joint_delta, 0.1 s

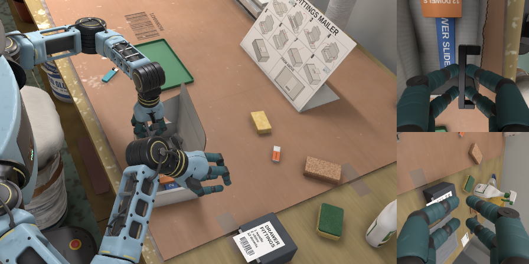R joints 83 65 -65 127 56 -80 59, 539 -225 259, 77 2 -64, 64 1 77, 8, tips 18 -12 131, 19 12 131, -19 12 131, -19 -12 131. L joints 78 32 -75 106 82 -101 74, 434 80 104, -1 1 -100, -100 -3 1, 5, tips 19 10 130, 19 -11 131, -19 -12 130, -19 9 130. Torso joints 636. Base. Camera 270 -739 1061, 24 62 -75, 96 -28 8

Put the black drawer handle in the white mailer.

R500501500501501500500501t500500500i500500500m500500500r500500500 L504435490409479515472495t500487494i500522488m500521489r500478488 B500500500
